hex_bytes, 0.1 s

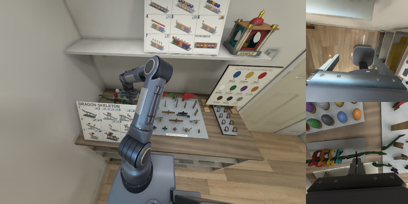R -171 619 539, 0 100 0, 98 0 -18, 3. L -450 439 -222, 0 100 0, 7 0 100, 110. Base. Head -86 49. Camera 762, 0 76 65, 100 0 0

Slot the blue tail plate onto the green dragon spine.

7FF7FE827800800800FFF800800800800800800000800800800800800
